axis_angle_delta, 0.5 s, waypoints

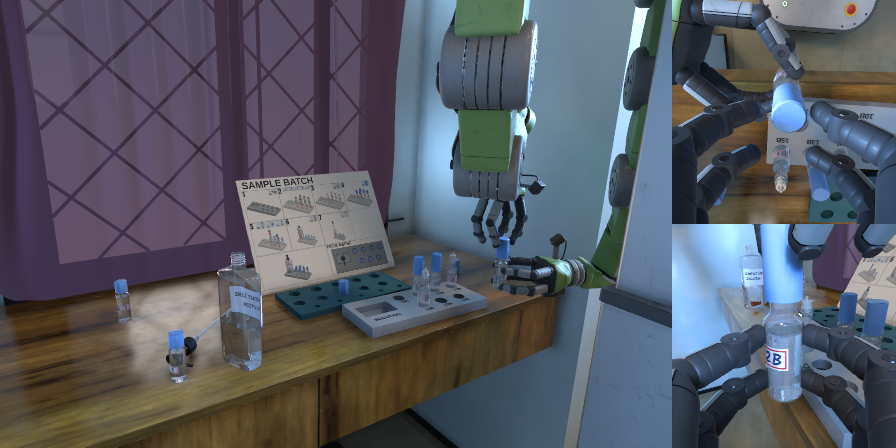R 296 -125 851, 34 94 0, 94 -34 0, 21, tips 19 -18 147, 18 19 146, -18 18 146, -18 -18 146. L 316 -123 933, -1 1 -100, -5 100 1, 34, tips 18 25 147, 18 -25 146, -18 -25 146, -18 25 146. Base. Camera -347 646 1206, 85 -47 -25, -48 -88 1

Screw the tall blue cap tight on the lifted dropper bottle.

right position: 0.0 0.0 0.0; gripper: 0.6; thumb: 0.0 1.6 -0.7; index: 0.0 -2.2 -0.9; middle: 0.0 -2.3 -0.9; ring: 0.0 2.3 -1.0
left position: 0.0 0.0 0.0; gripper: 3.4; thumb: 0.0 0.1 -0.1; index: 0.0 0.0 0.0; middle: 0.0 0.0 0.0; ring: 0.0 0.0 0.0
base: 0.0 0.0 0.0
